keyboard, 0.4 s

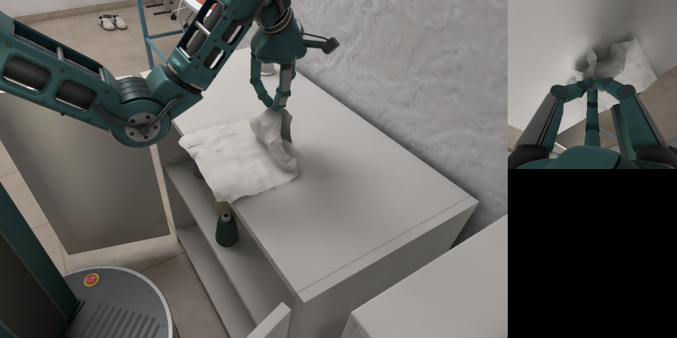R 45 374 614, 0 100 0, -67 0 -74, 3, tips 0 -9 154, 10 6 155, -8 5 154. Camera 1287, 1 67 74, 100 -1 0

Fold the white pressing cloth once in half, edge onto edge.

> d20 r5 w10 x3
